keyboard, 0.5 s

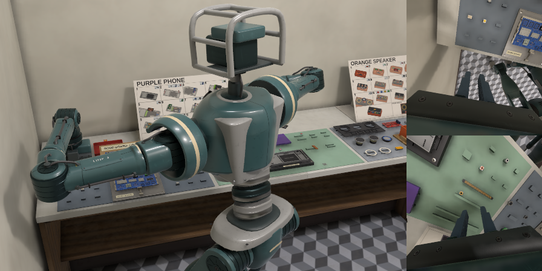R 111 877 1555, -9 99 -11, -47 -14 -87, 29. L -404 797 1178, 1 100 -1, 96 -1 27, 18. Base. Camera 953, 0 48 88, 100 -1 0

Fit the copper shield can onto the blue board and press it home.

R> d107 f2 w32 k2 e11 j2
